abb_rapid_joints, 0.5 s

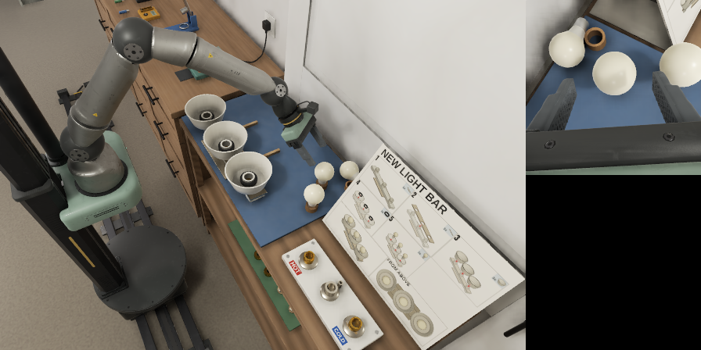R joints 21 31 -1 92 -46 29 -111, 631 -329 153, 36 -54 -76, -82 -57 1, 75. Torso joints 475. Base. Camera 147 -887 953, 30 55 -78, 88 -47 1
MoveAbsJ [21.5,31.4,-1.2,92.1,-46.0,29.1,-111.4], vmax, fine, tool0;
g_MoveTo 74.7;
Set_torso [474.6];
Set_base [0.0,0.0,0.0];

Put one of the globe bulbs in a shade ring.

MoveAbsJ [20.6,36.4,-3.6,90.9,-48.4,25.2,-107.8], vmax, fine, tool0;
